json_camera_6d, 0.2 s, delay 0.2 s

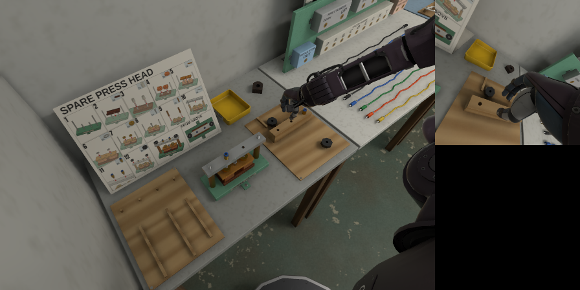R 224 -102 828, 6 58 81, -29 -77 57, 24, tips 12 21 104, 20 57 105, 6 57 105, -8 34 55, -18 33 50. Base. Camera 741, -6 -58 -81
{"arm": {"position": [0.224, -0.102, 0.828], "rotation": [-0.956, 0.266, -0.126, -0.289, -0.766, 0.574], "gripper": 0.024, "thumb": [0.012, 0.021, 0.104], "index": [0.020, 0.057, 0.105], "middle": [0.006, 0.057, 0.105], "ring": [-0.008, 0.034, 0.055], "little": [-0.018, 0.033, 0.050]}, "base": [0.000, 0.000, 0.000]}

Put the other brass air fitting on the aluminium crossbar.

{"arm": {"position": [0.289, -0.130, 0.880], "rotation": [-0.993, 0.119, -0.018, -0.107, -0.806, 0.582], "gripper": 0.024, "thumb": [0.012, 0.021, 0.104], "index": [0.020, 0.057, 0.106], "middle": [0.006, 0.057, 0.105], "ring": [-0.008, 0.034, 0.055], "little": [-0.017, 0.033, 0.049]}, "base": [0.000, 0.000, 0.000]}
